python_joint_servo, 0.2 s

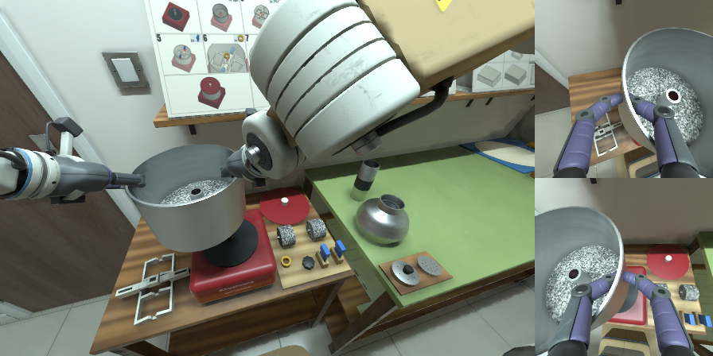R joints 142 4 -103 119 -69 -6 -62, 435 -47 375, 71 14 -69, 5 -99 -15, 0, tips 0 -8 145, 0 4 145. L joints 140 40 -110 130 -59 -9 -99, 456 174 375, 67 -27 -69, -24 -96 14, 0, tips 0 5 145, 0 -7 145. Torso joints 435. Base. Head -14 38. Camera 113 -22 616, 76 -19 -62, -24 -97 0
right.servo_j([2.478, 0.067, -1.804, 2.074, -1.209, -0.107, -1.090])
right.gripper.move(0.000)
right.move_thumb(0.000, -0.008, 0.145)
right.move_index(0.000, 0.004, 0.145)
left.servo_j([2.441, 0.707, -1.918, 2.276, -1.026, -0.152, -1.725])
left.gripper.move(0.000)
left.move_thumb(0.000, 0.005, 0.145)
left.move_index(0.000, -0.007, 0.145)
torso.move(0.435)
base.move(0.000, 0.000, 0.000)
head.move(-0.245, 0.663)

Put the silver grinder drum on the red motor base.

right.servo_j([2.482, 0.069, -1.799, 2.076, -1.210, -0.105, -1.090])
right.move_thumb(0.000, 0.023, 0.124)
right.move_index(0.000, -0.035, 0.114)
left.servo_j([2.446, 0.716, -1.916, 2.278, -1.026, -0.146, -1.729])
left.move_thumb(0.000, -0.023, 0.124)
left.move_index(0.000, 0.035, 0.112)
base.move(-0.004, -0.037, 0.000)
head.move(-0.244, 0.663)
